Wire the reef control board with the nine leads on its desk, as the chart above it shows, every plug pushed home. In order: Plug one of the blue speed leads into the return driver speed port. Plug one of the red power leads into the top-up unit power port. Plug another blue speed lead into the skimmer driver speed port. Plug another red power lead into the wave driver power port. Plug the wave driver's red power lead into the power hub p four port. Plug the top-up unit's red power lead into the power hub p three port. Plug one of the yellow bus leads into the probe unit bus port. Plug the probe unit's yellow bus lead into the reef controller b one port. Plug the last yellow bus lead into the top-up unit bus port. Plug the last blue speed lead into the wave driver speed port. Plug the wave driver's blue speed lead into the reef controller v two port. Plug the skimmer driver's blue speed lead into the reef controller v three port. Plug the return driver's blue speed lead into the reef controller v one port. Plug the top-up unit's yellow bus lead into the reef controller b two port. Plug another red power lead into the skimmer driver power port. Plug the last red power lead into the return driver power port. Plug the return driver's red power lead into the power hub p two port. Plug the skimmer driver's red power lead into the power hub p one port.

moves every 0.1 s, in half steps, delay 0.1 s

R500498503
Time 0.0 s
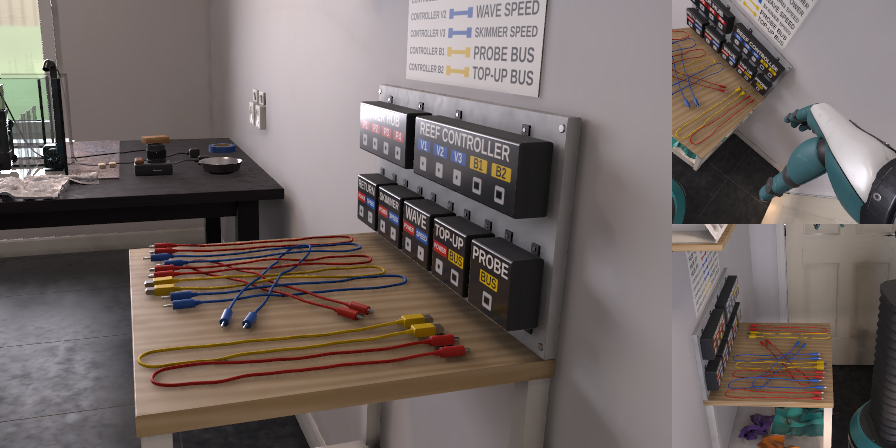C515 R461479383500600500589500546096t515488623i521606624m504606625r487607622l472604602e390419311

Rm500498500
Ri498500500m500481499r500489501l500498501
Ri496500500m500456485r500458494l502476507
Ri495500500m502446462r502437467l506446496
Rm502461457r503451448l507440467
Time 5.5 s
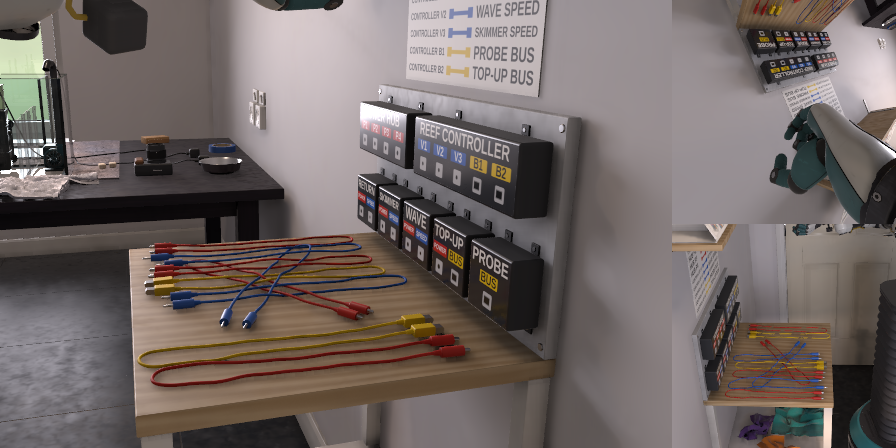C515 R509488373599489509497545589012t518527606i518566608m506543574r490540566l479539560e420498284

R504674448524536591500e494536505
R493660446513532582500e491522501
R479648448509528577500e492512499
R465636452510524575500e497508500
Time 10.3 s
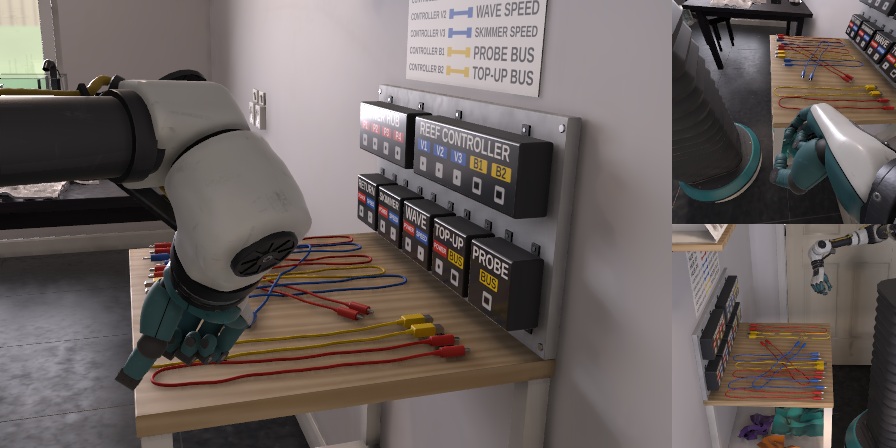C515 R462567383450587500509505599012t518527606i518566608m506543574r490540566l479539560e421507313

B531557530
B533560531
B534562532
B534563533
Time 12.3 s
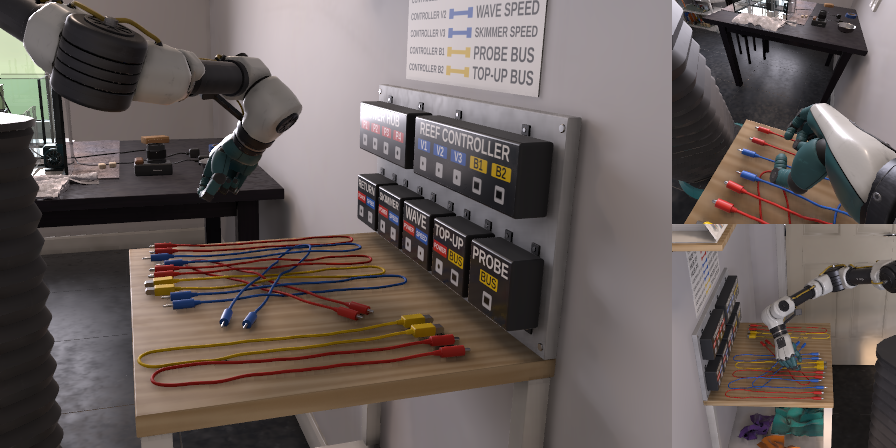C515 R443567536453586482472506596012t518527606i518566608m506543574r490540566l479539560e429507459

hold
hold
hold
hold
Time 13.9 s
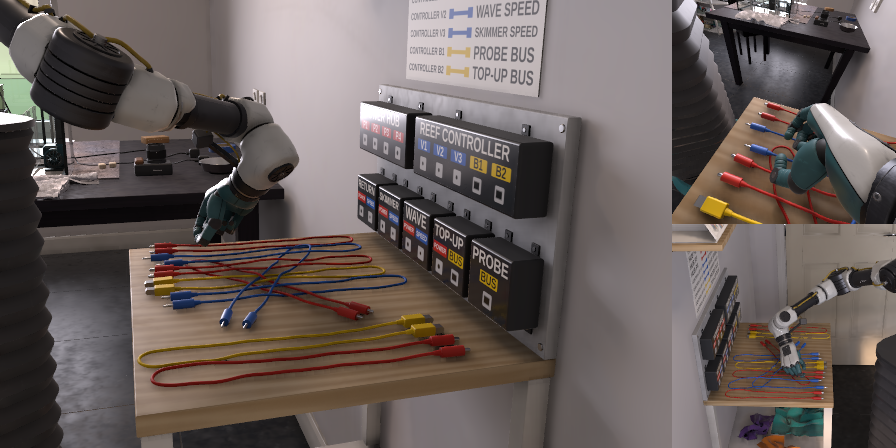C515 R443583526453587486472500596012t518527606i518566608m506543574r490540566l479539560e425511456

hold
hold
hold
R500496500
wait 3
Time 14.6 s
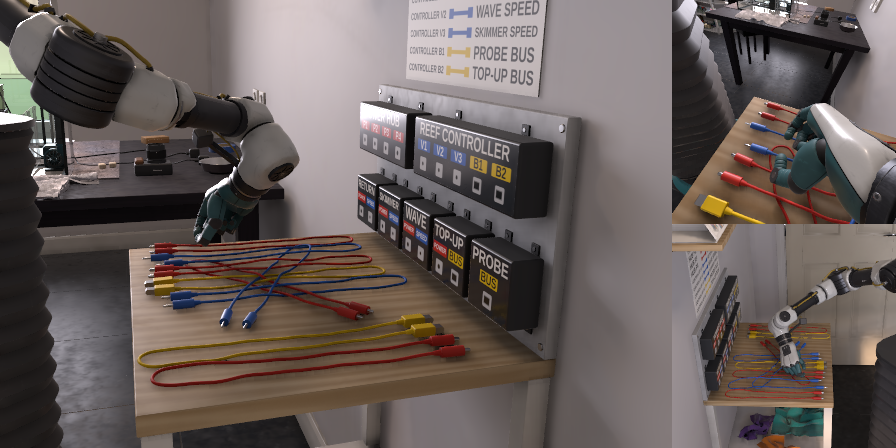C515 R443583526453587486472500596012t518527606i518566608m506543574r490540566l479539560e425511456

Ri503492503
Ri504494503
Ri503496503
Ri501502504
Ri500503504
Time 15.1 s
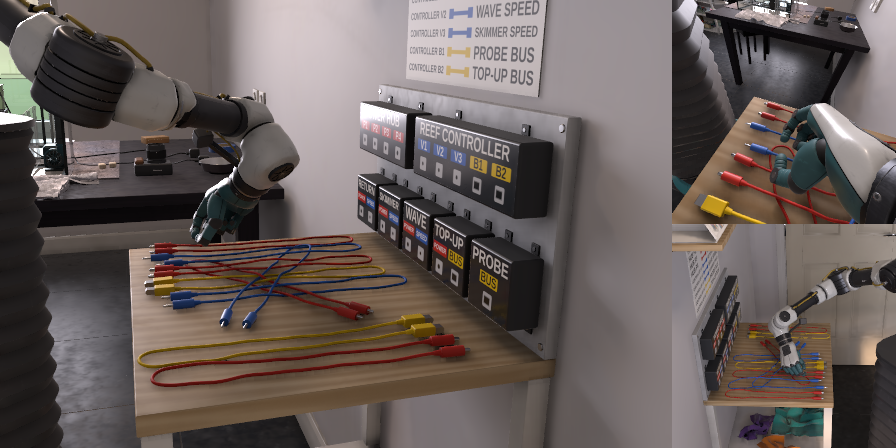C515 R443583526453587486472501596010t518527606i521560611m506543574r490540566l479539560e425511456

Ri500504504
Rt500501501i500504504
Ri500504504
Ri500504503
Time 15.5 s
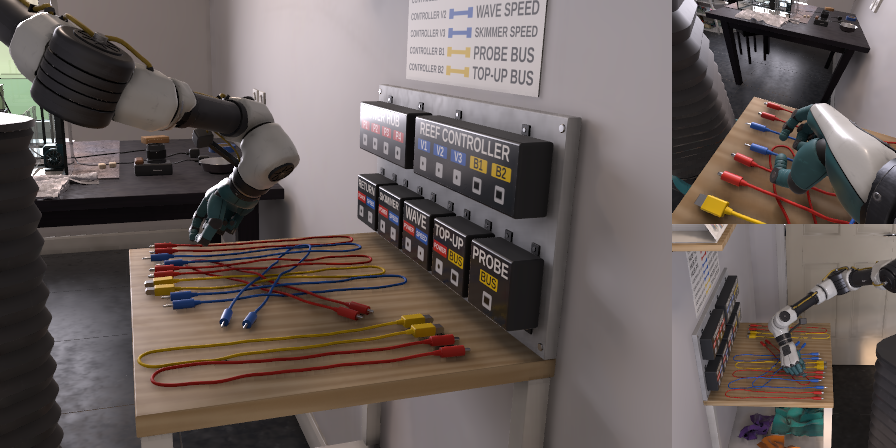C515 R443583526453587486472501596012t518527606i521564616m506543574r490540566l479539560e425511456

Ri500505503
Ri500505503
Ri500504503
Ri500504503
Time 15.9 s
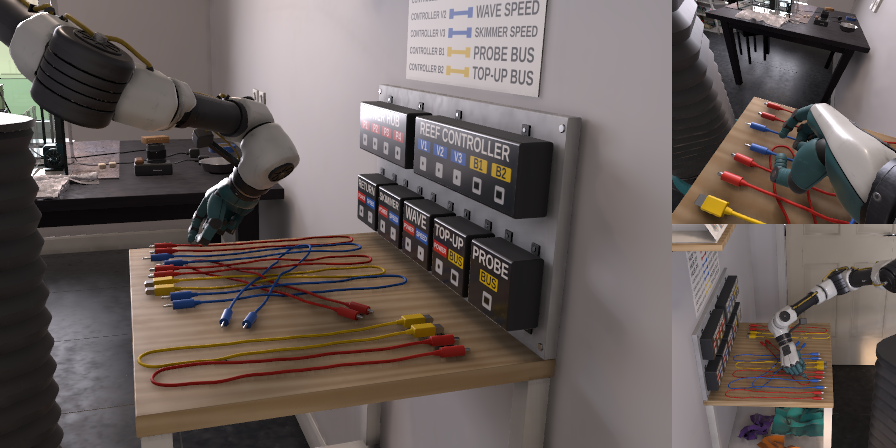C515 R443583526453587486472500596014t518528607i521571621m506543574r490540566l479539560e425511456

R496496491499492498500i500505502
R489496471495478496500i500506502
R485496456491466494500
R485496449489462495500
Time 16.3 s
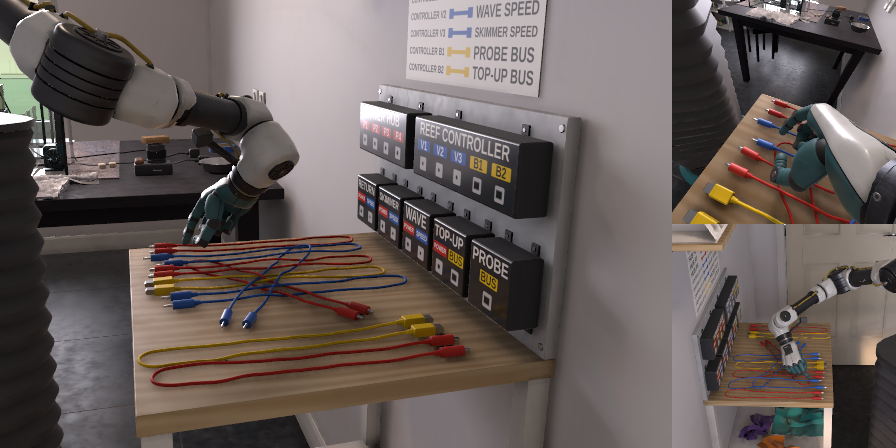C515 R442583522456588480463503593018t518528607i521579625m506543574r490540566l479539560e425510456

R488504459492470496500
R492520479496484498500
R495530496497494500500
R498530501
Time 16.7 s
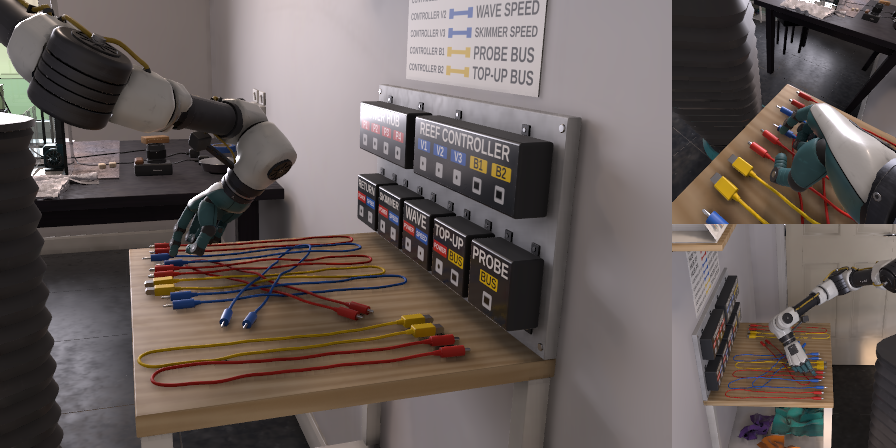C515 R440586515463587469448508585019t518528607i521580625m506543574r490540566l479539560e425511456

R498520504
R496508505
R495500511
R493496515
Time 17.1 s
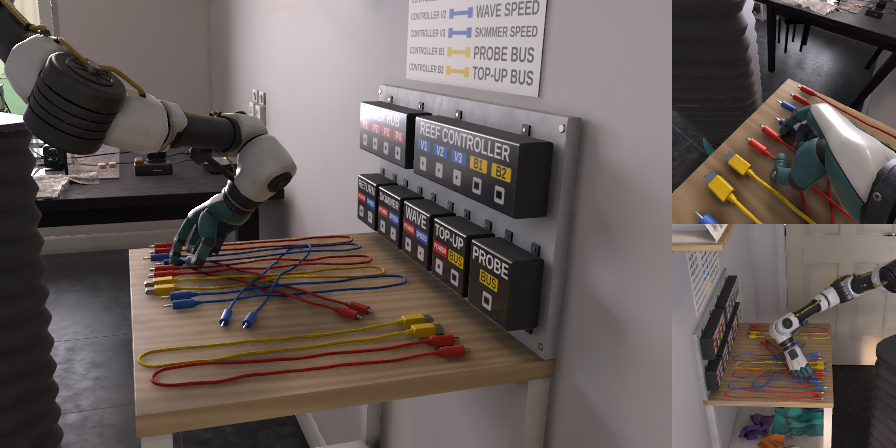C515 R440589515463587468447508585019t518528607i521580625m506543574r490540566l479539560e421519458

R493496520
R492496523
R493494520
R497490510
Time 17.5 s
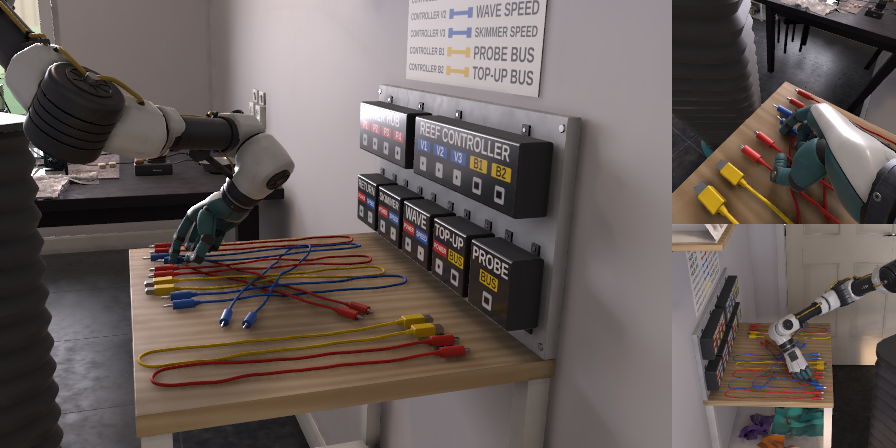C515 R439589518463587468447508585019t518528607i521580625m506543574r490540566l479539560e420522460

R498480501
R501464494
R499462496
R499476498
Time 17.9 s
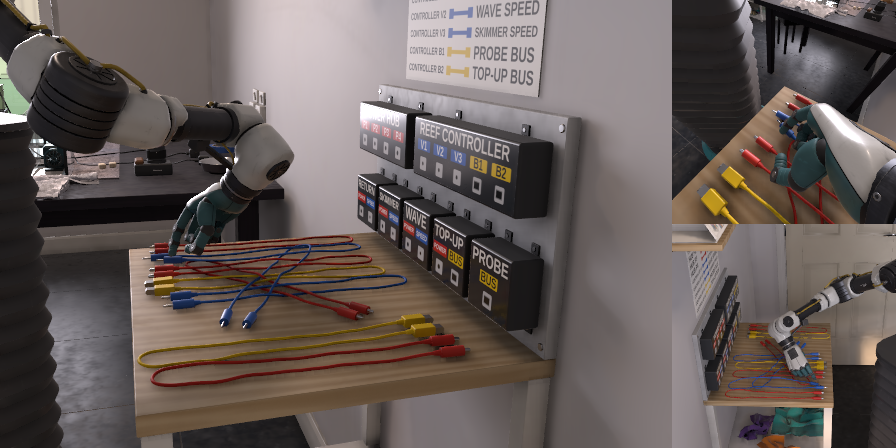C515 R439585519463587468447509584019t518528607i521580625m506543574r490540566l479539560e422519459

hold
hold
hold
hold
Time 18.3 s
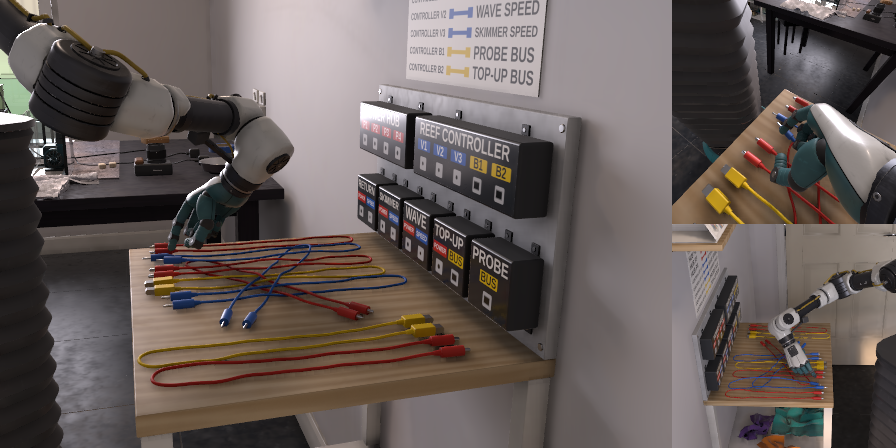C515 R439583519463587468447509585019t518528607i521580625m506543574r490540566l479539560e424515458

hold
hold
hold
hold
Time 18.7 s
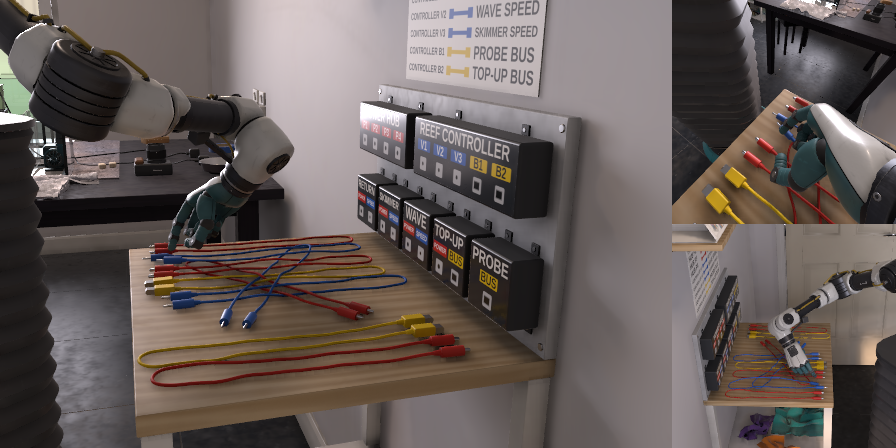C515 R439583519463587468447508585019t518528607i521580625m506543574r490540566l479539560e424515458

hold
hold
R501476504503506500500i495504495
R503460508503514500500i495497482
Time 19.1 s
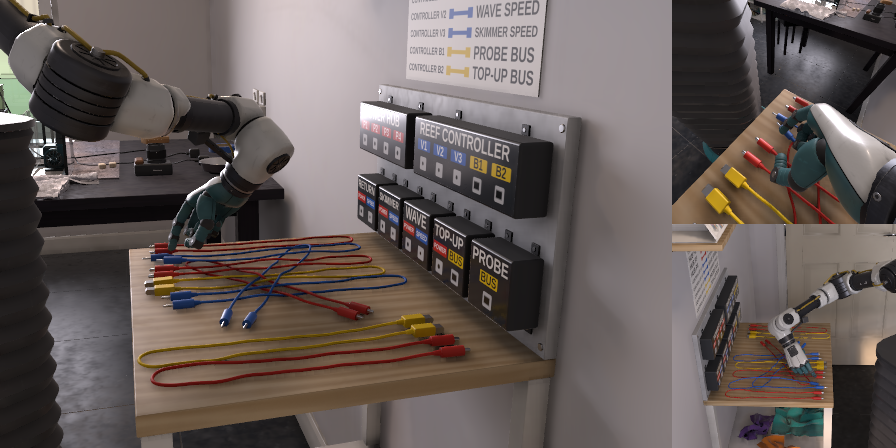C515 R439583519463587469448508585019t518528607i521580625m506543574r490540566l479539560e424515458

R507462512504524502500
R509480519506534505500i499494490
R513494521508540504500i501491498
R514500522508542504500i500495500
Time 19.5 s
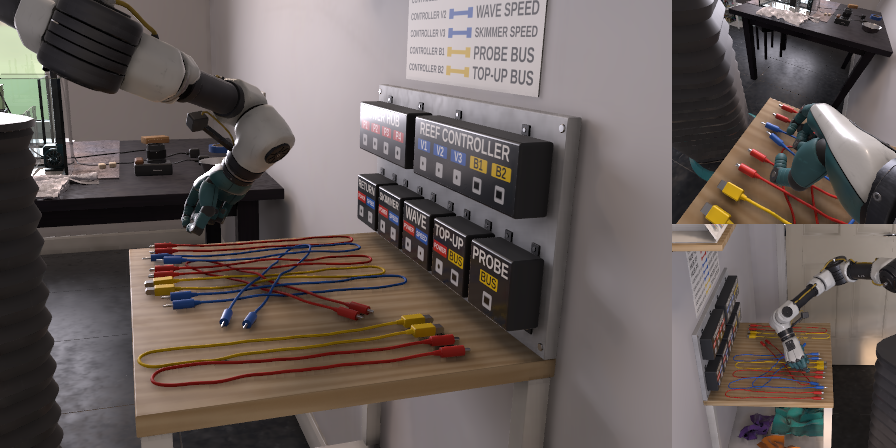C515 R441577522456587479464504593016t518528607i516575608m506543574r490540566l479539560e429501455

R511504522507542502500i501495500
R507510520504540502500t499498499i500498499
R503520515502528499500t500507496i501490496m500500498r500500498l500500498
R500526510500516497500t500502498i500495498m500500499r500500499l500500499
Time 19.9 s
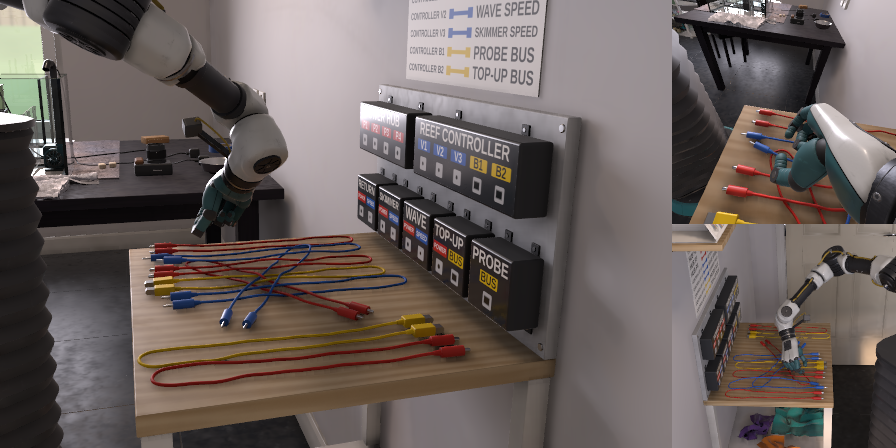C515 R443579526451587495491500600013t517528606i517568607m506543574r490540566l479539560e432491455

R498518504502508499500t501510496i502489496m500500498r500501498l500500498
R498506501t500496502i499503502m500500502r500500501l501500501
Ri499505503
hold
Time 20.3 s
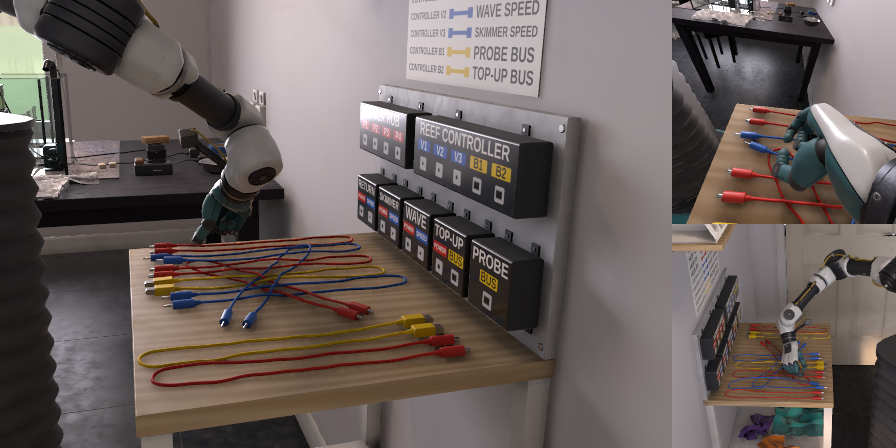C515 R443583527451587499496499600005t518532605i518562606m506543573r490540565l479539559e429495454

hold
R482506503487504499500
R468514504477508499500
R459518508472510498500
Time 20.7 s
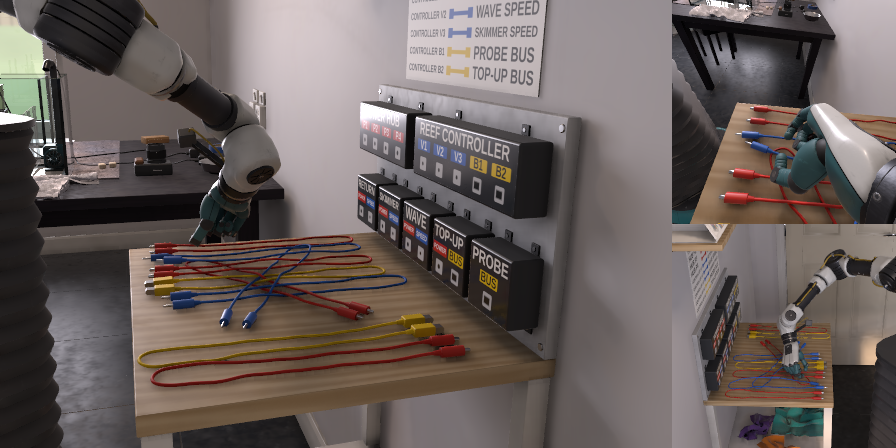C515 R441584527451587495498505600012t517528606i517566608m506543575r490540566l479539560e429495453

R461516508474512499500
R468522506483508500500
R475528503
R485528503
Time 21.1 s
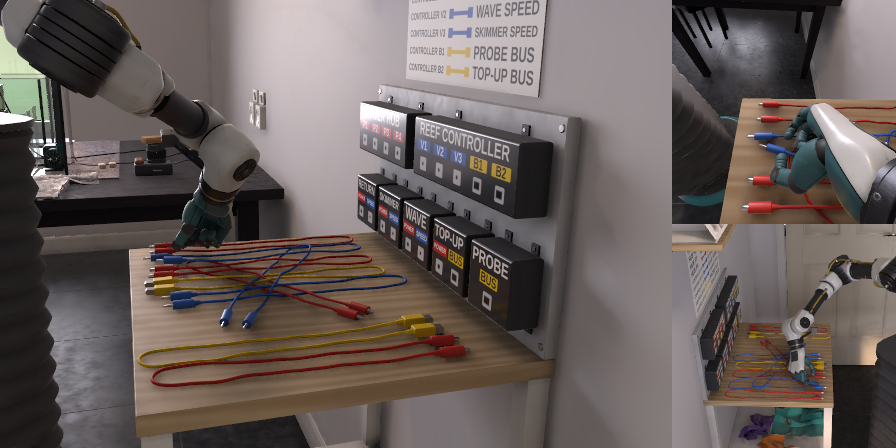C515 R434589528451586485504519598012t517528606i517566608m506543575r490540566l479539560e426501451

R494520502
R498512501
R498508501
R499502506499502498500
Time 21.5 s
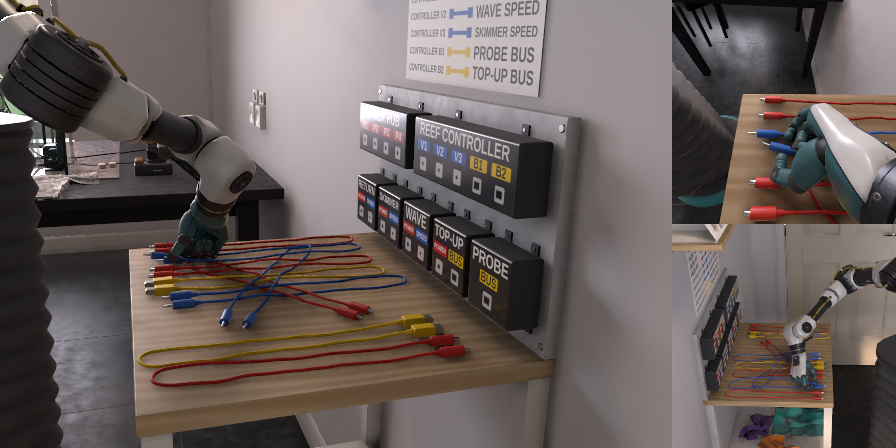C515 R433593528450586485504519598012t517528606i517566608m506543575r490540566l479539560e420511451

R499498508502506499500
R498500511512508499500
R499504513522508499500
R502506513525506497500
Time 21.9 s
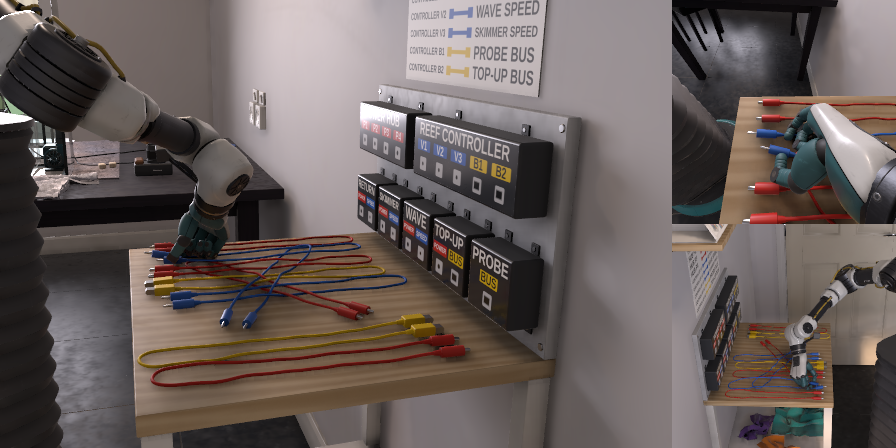C515 R433593530451587492508514599011t517528606i518565607m506543575r490540566l479539560e420511450

R501506512523506498500
R501502504516502498500i499503502
R498500497507498500500
Ri499504502
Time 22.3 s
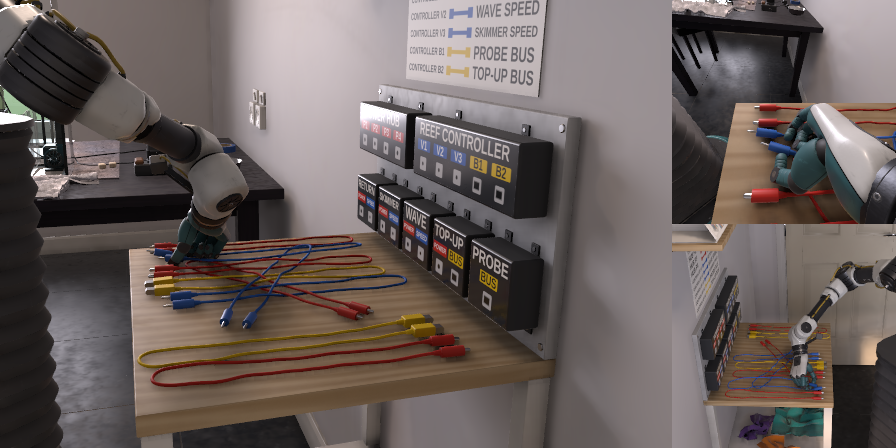C515 R433594531452588505510500599011t517528606i518565607m506543575r490540566l479539560e420508449

R499500498i499503502
hold
hold
hold
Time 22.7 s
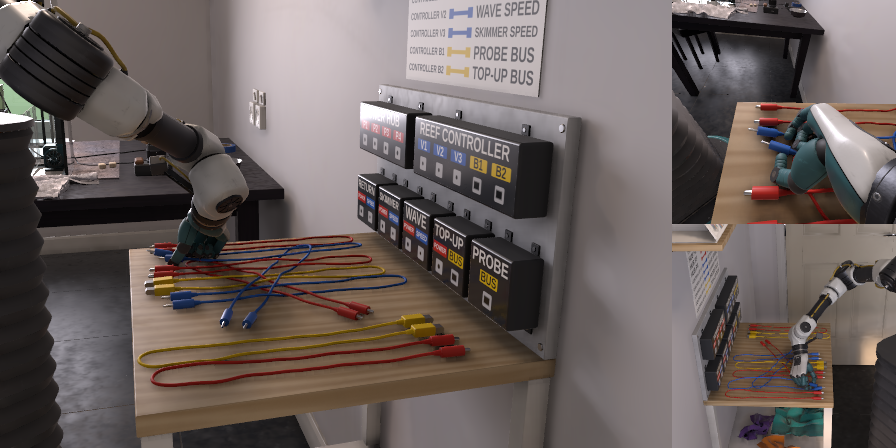C515 R433594531452587505509500600012t517528606i517566608m506543575r490540566l479539560e421507449

Rt500505500i500496501
Ri500495500
hold
Ri500500499
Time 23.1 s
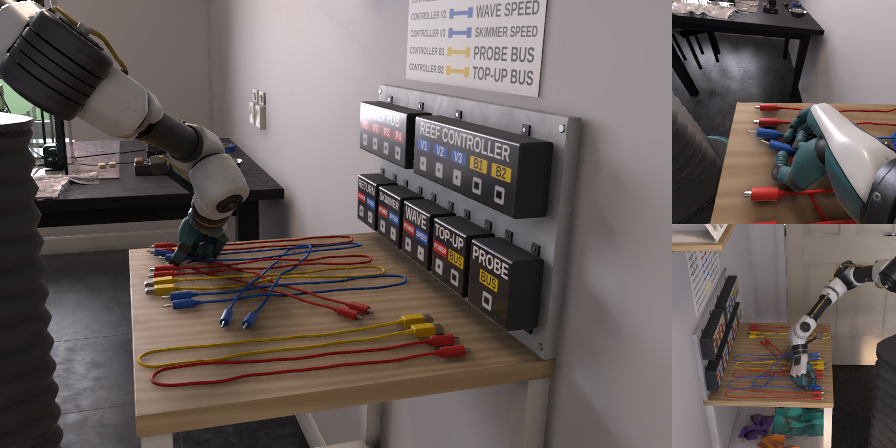C515 R433594531452587505510499600007t517531606i518564608m506543575r490540566l479539560e421507449

Rt500501500i500501500
Rt500502500
Rt500502500
Rt500503500
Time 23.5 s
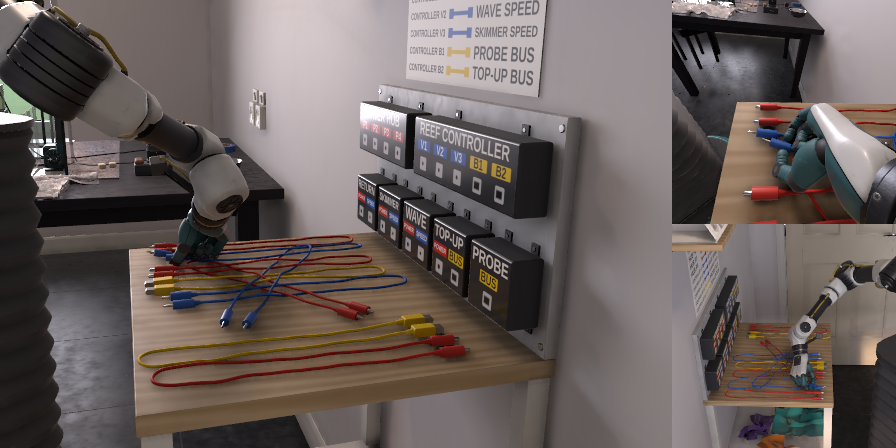C515 R433594531452587505510500600005t518534606i518564607m506543575r490540566l479539560e421508449

hold
hold
Rt500499499i500498500m500500499
Rt501504496i501493497m500500497r500501498l500500498
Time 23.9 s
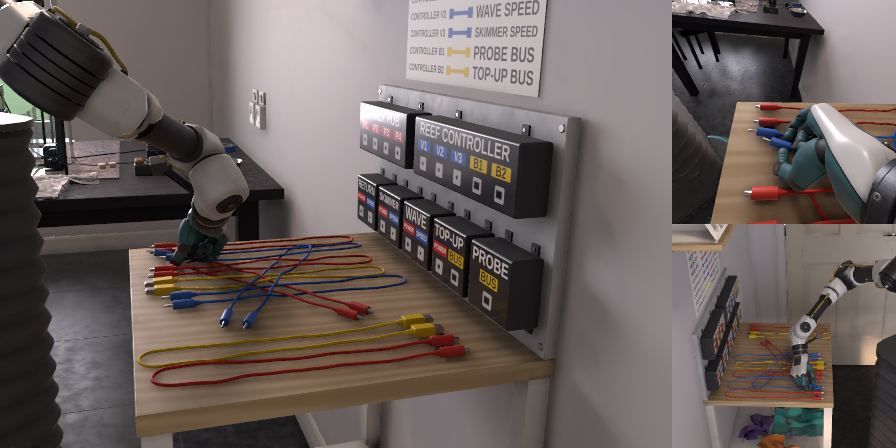C515 R433594531452587505510500600003t518536606i518564607m506543575r490540566l479539560e421507449

Rt501510494i502488495r500500497l500500497
Rt501513493i502487493m500500497
R498496501t501512494i502488495m500500497r500500497l501500497
R498486501m500500497r500500497
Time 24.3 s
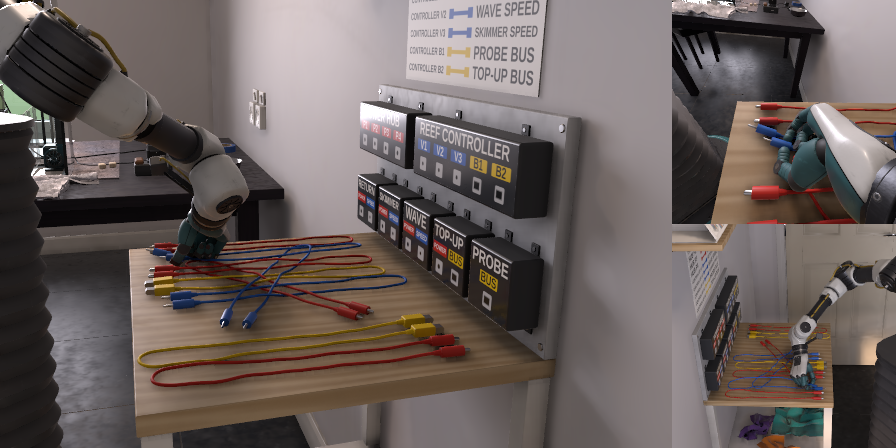C515 R433594531452587505509500600000t518538605i518560606m506543571r490540563l479539557e420508449

R498476501t501509495i502490496m500500497r500500497l501501498
R501466502t501506497i501494497m500500497r500500497l500500498
R505462504t501505498i501495498m500500497l500500498
R508460501m500500497r499501497l500500498
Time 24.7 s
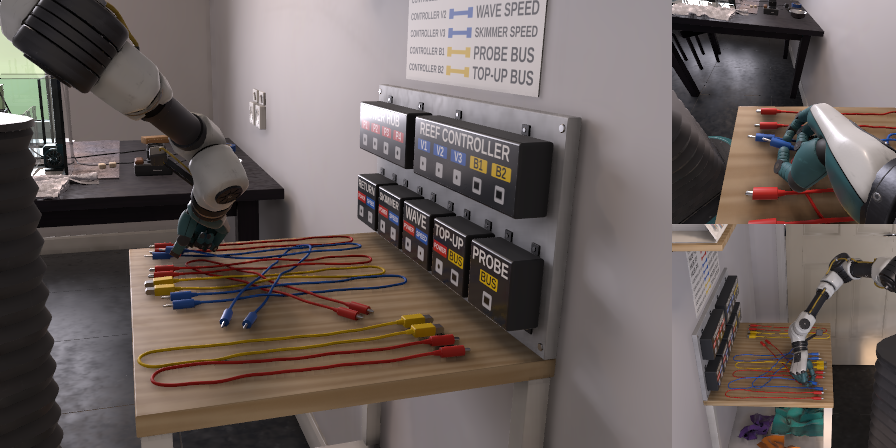C515 R433590531452588505509500600000t518538605i518560607m506543567r491540559l479540554e425499450

R508460501l500501498
R508462501i501494497m500501498
R505474504t501506497i501493497r500501499l500501499
Rm500501499r500502499
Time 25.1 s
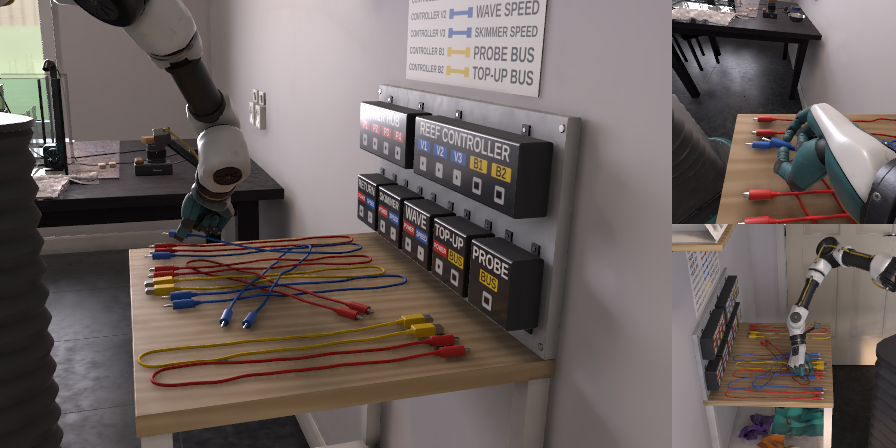C515 R436583531452588504509500600000t518538606i518560607m506544564r490541557l479541552e436481459

Rm500501499l500501499
Rt501507496
Rt501508496i502492496
R498496501
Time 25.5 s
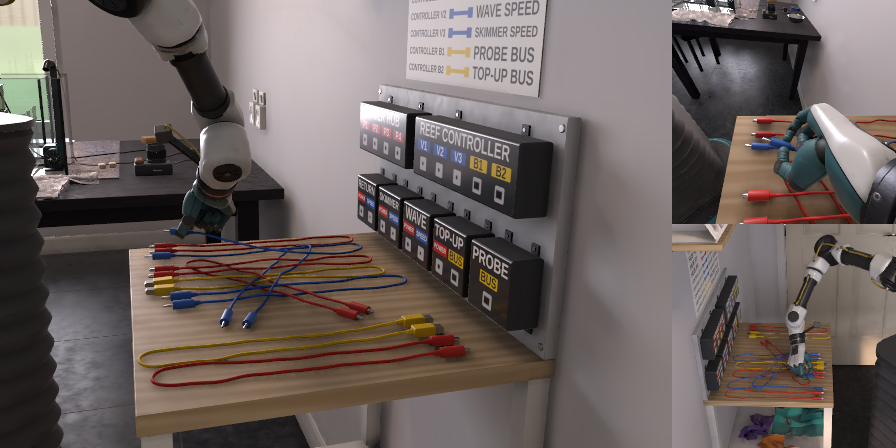C515 R436582531452587504509500600000t518538606i518560607m506545563r490543556l478542551e437478461

R500494503
R513484511500504507500t501509495i501491495
R528472522502512513500
R540462535502520523500
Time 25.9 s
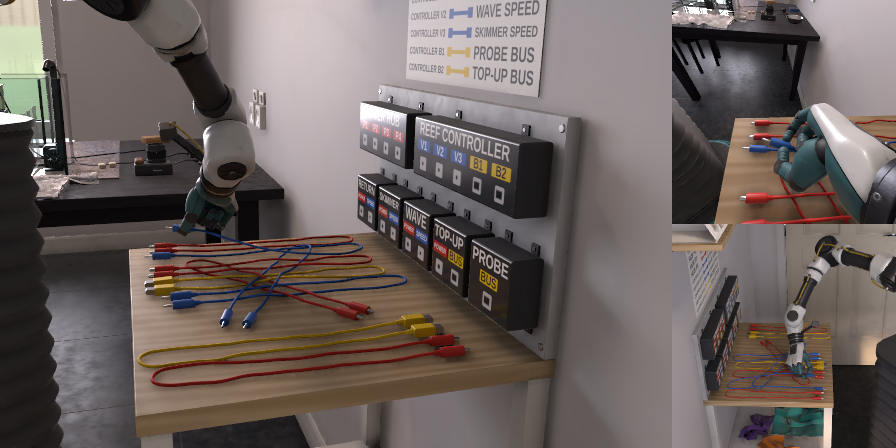C515 R437580532449586506511500599000t518538606i519560607m506545563r490543556l478542551e437479460

R545458544497524530500
R542462551488528531500
R535464554480530530500t501510494i502490495
R530466555473536524500t501511494
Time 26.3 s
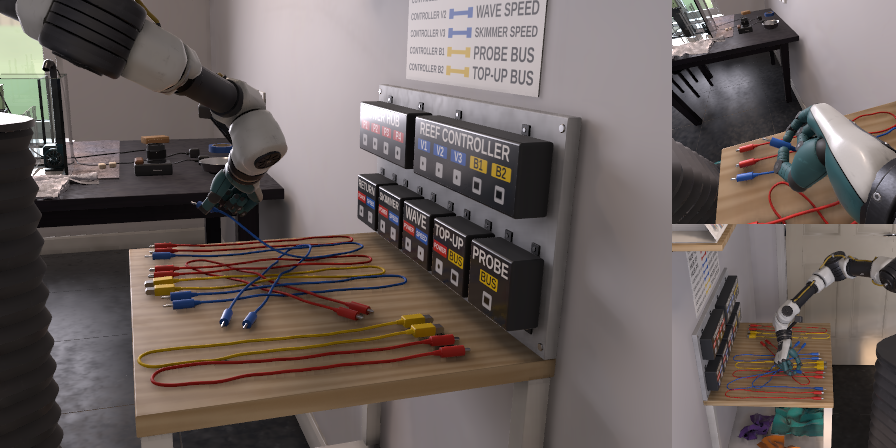C515 R446573541435575512527508596000t518538606i518560607m506545563r490543556l478542551e430496455

R527464554467542519500i502489494
R528464549467548512500
R531464546469556508500t502513492i503487493
R533466542474562504500t502514492
